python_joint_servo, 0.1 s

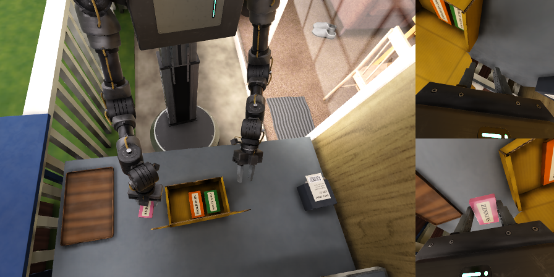R joints 22 6 -4 86 -20 -95 42, 585 -285 124, 22 -14 -97, 35 94 -6, 51. L joints 12 9 -27 95 -6 -53 41, 601 110 143, 73 -24 -65, 6 96 -28, 40. Torso joints 920. Base. Camera 742 -162 1023, -36 18 -91, 28 96 8
right.servo_j([0.384, 0.103, -0.072, 1.493, -0.341, -1.660, 0.728])
right.gripper.move(0.051)
left.servo_j([0.217, 0.157, -0.471, 1.662, -0.101, -0.924, 0.718])
left.gripper.move(0.040)
torso.move(0.920)
base.move(0.000, 0.000, 0.000)

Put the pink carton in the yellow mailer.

right.servo_j([0.441, 0.026, -0.093, 1.388, -0.404, -1.591, 0.611])
right.gripper.move(0.049)
left.servo_j([0.216, 0.157, -0.470, 1.663, -0.103, -0.924, 0.719])
